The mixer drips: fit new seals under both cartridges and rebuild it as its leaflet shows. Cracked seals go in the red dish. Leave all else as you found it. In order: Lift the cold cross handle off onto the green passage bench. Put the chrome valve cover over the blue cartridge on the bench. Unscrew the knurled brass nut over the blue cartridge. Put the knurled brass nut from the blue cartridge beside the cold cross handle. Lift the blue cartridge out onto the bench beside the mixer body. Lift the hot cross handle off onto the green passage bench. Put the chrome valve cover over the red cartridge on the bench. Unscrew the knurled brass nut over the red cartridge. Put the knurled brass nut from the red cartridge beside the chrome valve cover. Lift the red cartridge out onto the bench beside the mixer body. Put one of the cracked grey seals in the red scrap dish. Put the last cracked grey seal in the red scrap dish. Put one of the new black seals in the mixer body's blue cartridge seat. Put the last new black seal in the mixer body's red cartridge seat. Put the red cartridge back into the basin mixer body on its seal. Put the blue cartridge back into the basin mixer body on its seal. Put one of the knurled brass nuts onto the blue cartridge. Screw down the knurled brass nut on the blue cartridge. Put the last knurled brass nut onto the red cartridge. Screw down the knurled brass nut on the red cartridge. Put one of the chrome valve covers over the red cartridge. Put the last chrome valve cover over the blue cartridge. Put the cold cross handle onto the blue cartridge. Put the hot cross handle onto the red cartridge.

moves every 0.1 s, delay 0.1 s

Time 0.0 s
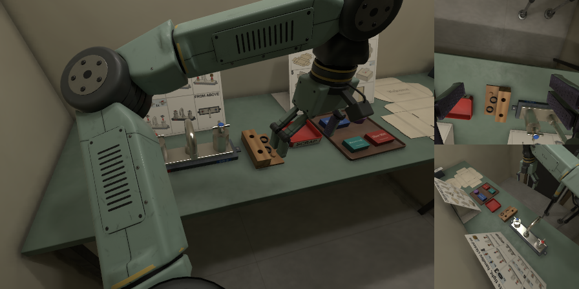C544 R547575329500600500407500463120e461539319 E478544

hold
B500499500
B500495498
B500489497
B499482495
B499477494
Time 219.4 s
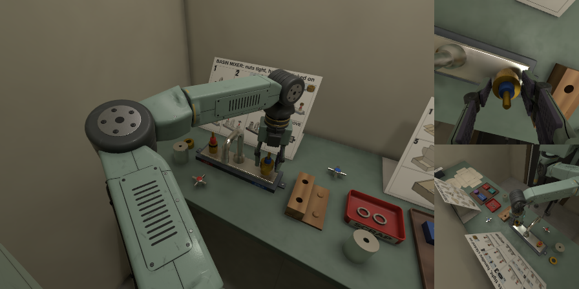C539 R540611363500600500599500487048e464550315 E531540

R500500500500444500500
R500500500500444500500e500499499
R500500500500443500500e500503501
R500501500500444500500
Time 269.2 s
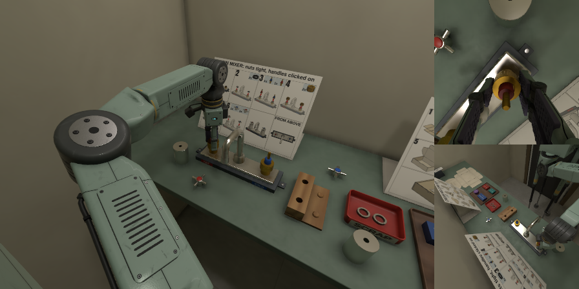C539 R498612389500600500494500600039e455551309 E531540

R500500499500558500500
R500500499500557500500
R500500499500558500500
R500500499500558500500e498512503
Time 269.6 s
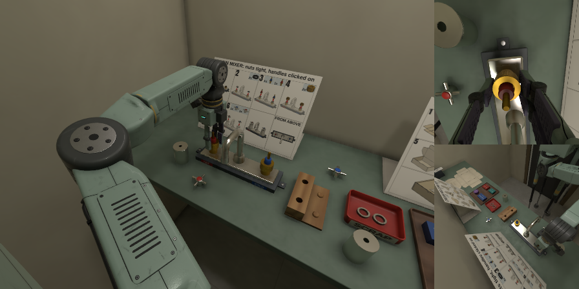C539 R498612389500600500569500572039e454555310 E531540

R500500498500557500500
R500500498500558500500
R500500498500558500500
R500500498499558501500
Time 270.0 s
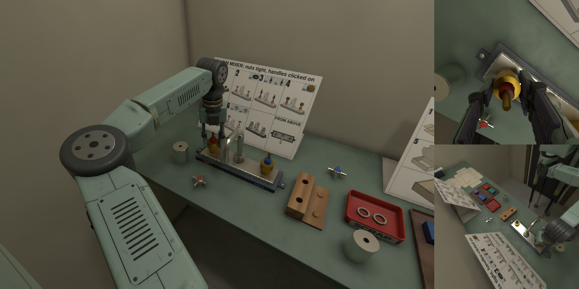C539 R498612389500600501600500499039e453559311 E531540

R500500498499557501500
R499500498499558501500
R499500498500558501500
R499500499500557501500
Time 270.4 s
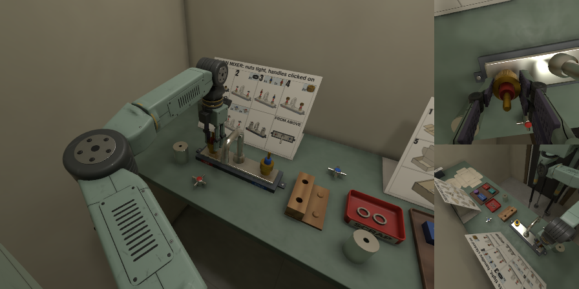C539 R498612389500600500568500426039e453562311 E531540

R499500499500557501500
R499500499500557501500
R499500499500557501500
R499500499500557500500
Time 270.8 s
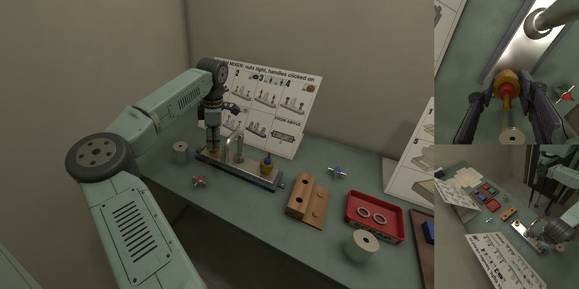C539 R498612389500600500493500400039e453564312 E531540

R499500499500558500500
R499500499500556500500
R499500500500557500500
R499500500500557500500
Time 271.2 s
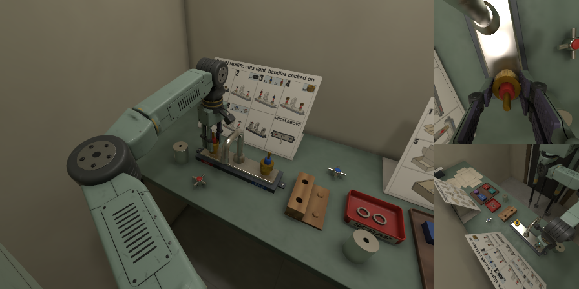C539 R498612389500600500422500437039e453565312 E531540

R499500500500557500500
R499500500500553500500
R500500500500534500500
R500500500500513500500
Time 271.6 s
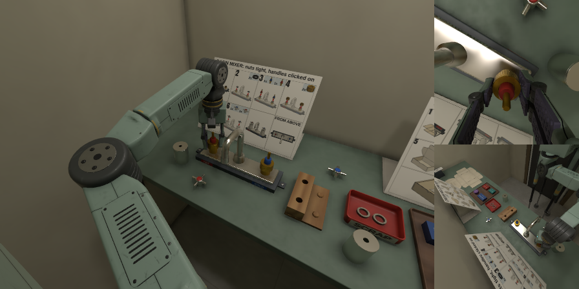C539 R498612389500600500400500508039e453567312 E531540

hold
hold
R500500500500500500514
R500500500500500500509
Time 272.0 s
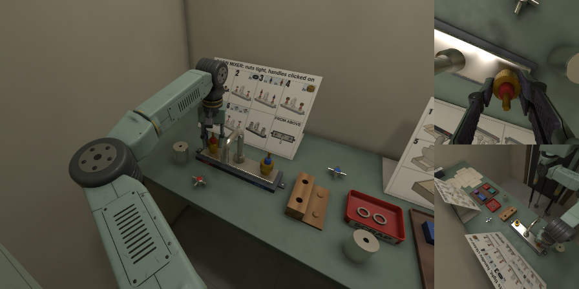C539 R498612389500600500401500514039e453567312 E531540

hold
hold
R500500500500496500500
R500500500500477500500
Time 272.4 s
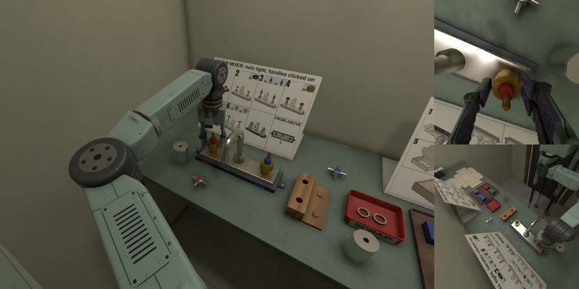C539 R498612389500600500401500513048e453567312 E531540

R500500500500456500500
R500500500500444500500
R500500500500442500500
R500500500500442500500e500499500
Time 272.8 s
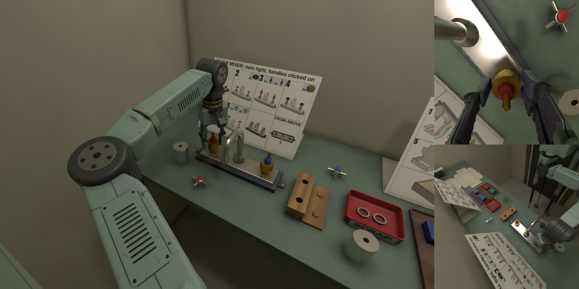C539 R498612389500600500412500452048e453566312 E531540

R500500500500443500500
R500500500500443500500
R500500500500443500500
R500500500500442500500
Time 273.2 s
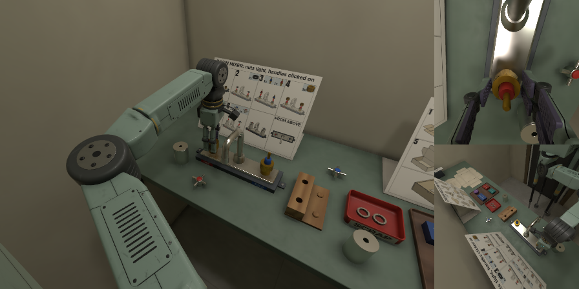C539 R498612389500600500475500403048e453565312 E531540

R500500500500442500500
R500500500500442500500
R499500500500442500500
R499500500500442500500
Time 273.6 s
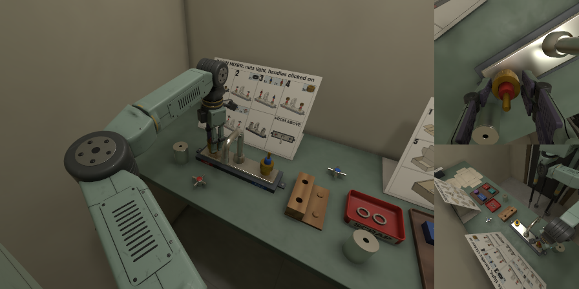C539 R498612389500600500555500416048e453563312 E531540

R500500500500442500500
R500500500500443500500
R500500500500442500500
R500500500500442500500
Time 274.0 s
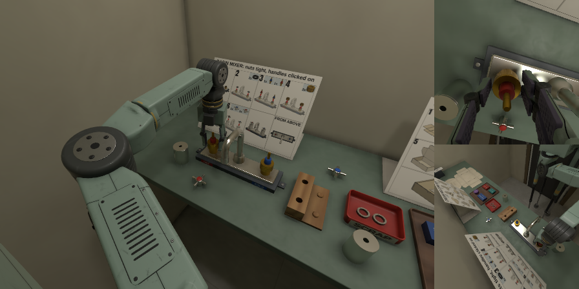C539 R498612389500600500599500484048e453560311 E531540

R500500500500442500500e500496498
R500500500500442500500
R500500499500441500500
R500500500500442500500
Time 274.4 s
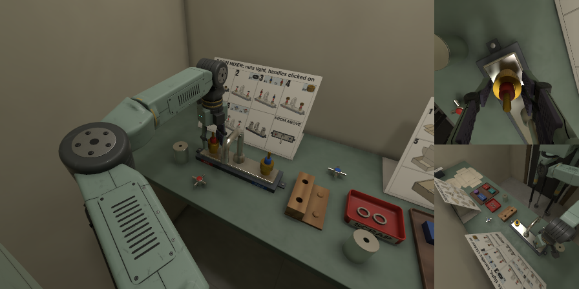C539 R498612389500600500578500563048e454558310 E531540

R500500500500443500500
R500500500500441500500
R500500500500445500500
R500500500500465500500
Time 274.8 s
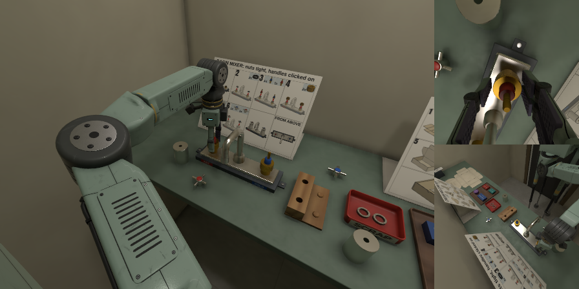C539 R498612389500600500506500600048e455554310 E531540

R500500500500487500500
hold
R500500500500500500477
hold
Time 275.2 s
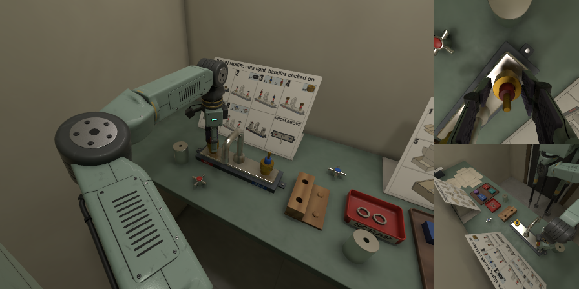C539 R498612389500600500485500599048e455552309 E531540

hold
hold
hold
hold
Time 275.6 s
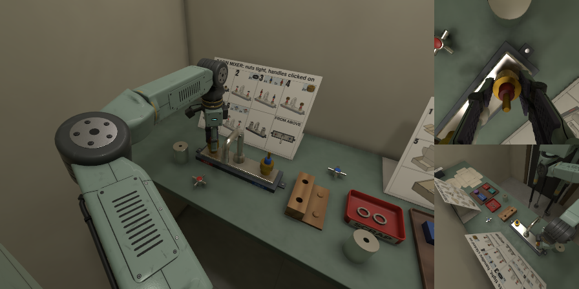C539 R498612389500600500485500599039e455552309 E531540

hold
hold
R500500500500523500500
R500500500500546500500
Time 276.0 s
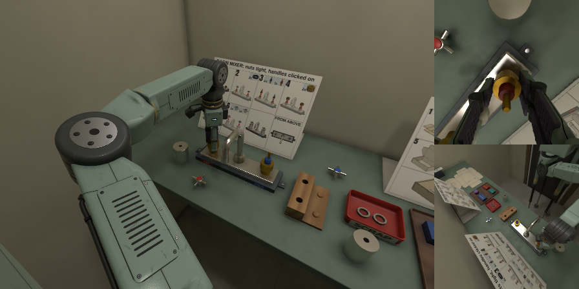C539 R498612389500600500487500599039e455552309 E531540

R500500500500557500500
R500500499500557500500
R500500499500557500500
R500500499500558500500
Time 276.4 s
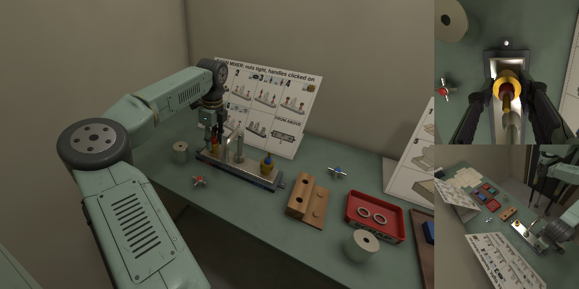C539 R498612389500600500563500578039e454555310 E531540

R500500499499557500500
R500500499499558500500
R500500499499558500500
R500500499500558500500
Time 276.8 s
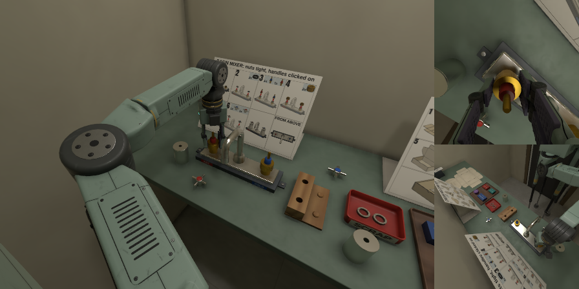C539 R498612390500600500600500507039e454559311 E531540

R500500498500557500500
R500500498500558500500
R500500498499558501500
R500500498499558501500
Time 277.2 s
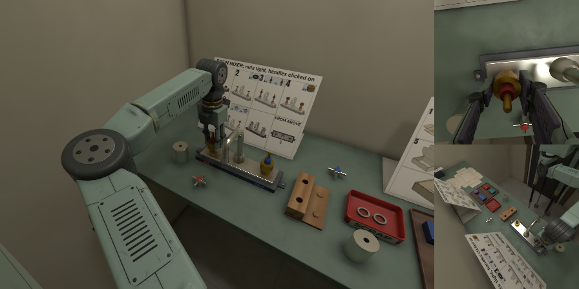C539 R498612390501600501573500431039e453561311 E531540

R500500498500557501500
R499500498500556501500
R499500498500558501500
R499500499500557501500
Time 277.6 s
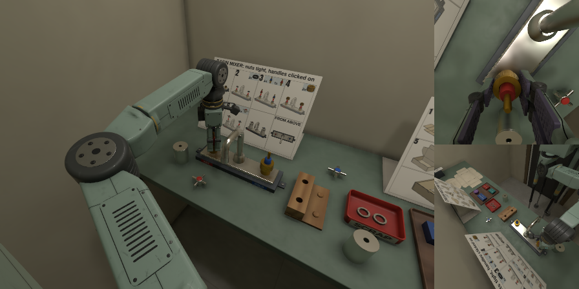C539 R498613389500600500500500400039e453564312 E531540

R499500499500558500500
R499500499500557500500
R499500499500552500500
R499500499500544500500
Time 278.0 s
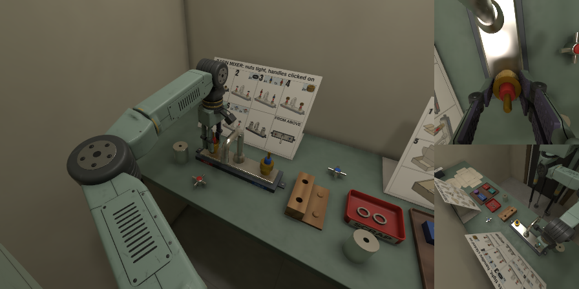C539 R498613389500600500427500432039e453565312 E531540

R499500499500538500500
R499500499500534501500
R499500500500531501500
R499500500500528500500
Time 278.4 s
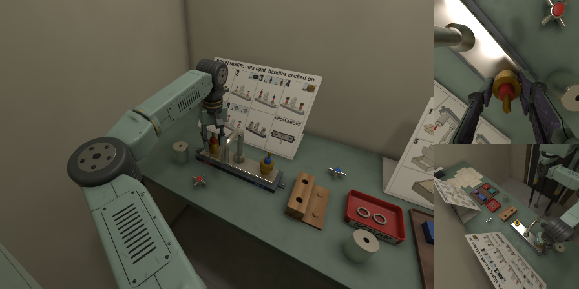C539 R498613389500600500403500476040e453566312 E531540

R499500499499524500500
R499500499500520501500
R499500500500512501500
R499500500
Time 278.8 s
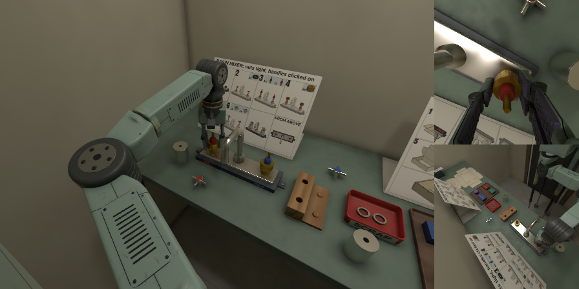C539 R498613389500600500400500508039e453567312 E531540

hold
hold
R499500500500501500514
R499500500500501500512
R500500500
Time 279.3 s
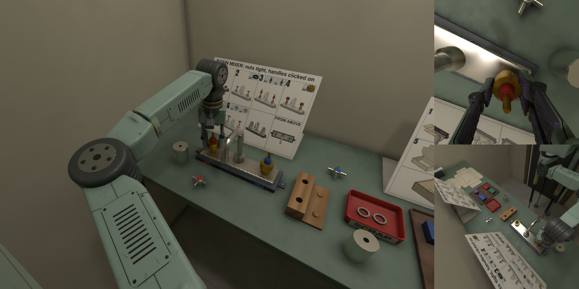C539 R498613389500600500400500509040e453567312 E531540

hold
hold
hold
hold
hold
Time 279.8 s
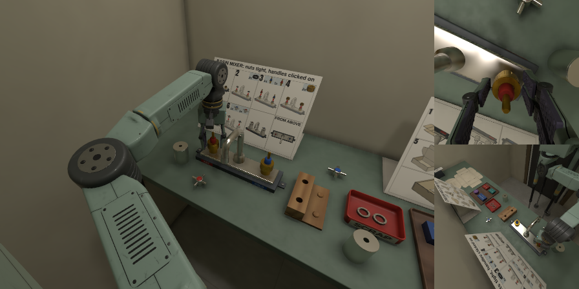C539 R498613389500600500400500510051e453567312 E531540

R500495500
R500490500
R500481500
R499474500500499500518
R495468500500496500500e504476497
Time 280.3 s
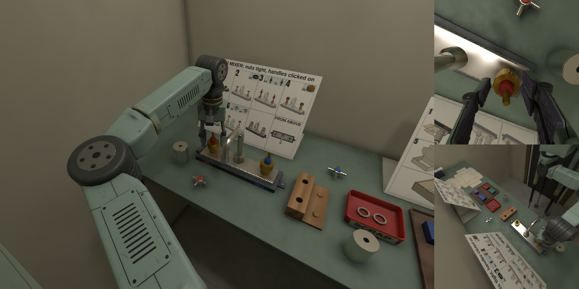C539 R498609389500600500400500510051e453565312 E531540

R490467499500493500500e503473495
R482472498500491501500
R475482497500491500500
R471494496500491500500
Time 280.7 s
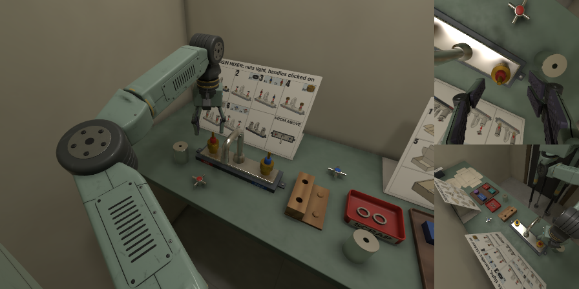C539 R493596389500600500400500501069e454556310 E531540

R469503496500491500500
R469512496500491500500
R469518496500491500500
R471520496500491500500
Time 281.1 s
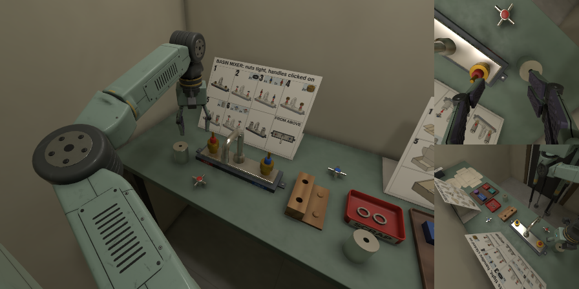C539 R481596387500600500401500488069e449556305 E531540

R475517497500492500500
R482513498500494500500
R488509498
R495504499500499501500
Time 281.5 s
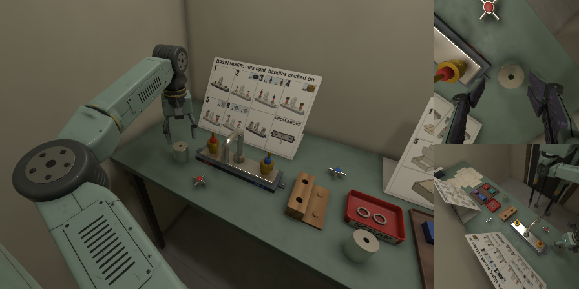C539 R471603386500600500403500477069e444560301 E531540

hold
hold
R500500500
R500501500
R499505500
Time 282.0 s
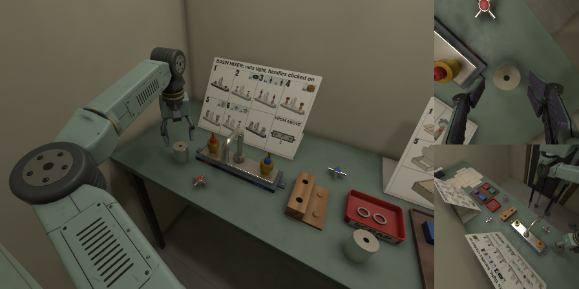C539 R469604386500600500403500476069e443560301 E531540

R499511500
R500519500
R500524500
R500522500
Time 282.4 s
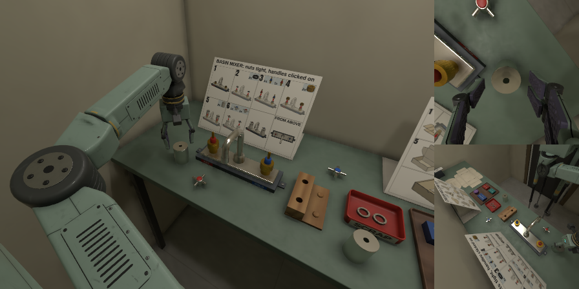C539 R469609386500600500403500476069e442562300 E531540

R500516500
R500508500
hold
hold
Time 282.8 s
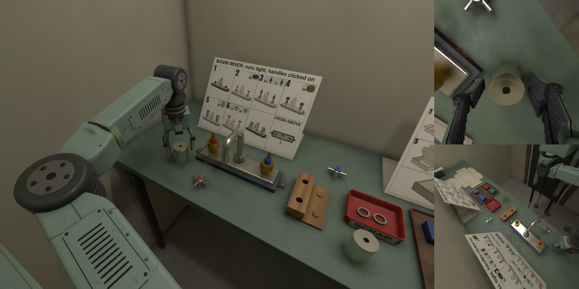C539 R469615386500600500403500476069e441566300 E531540

R500500500500500500467
hold
hold
hold
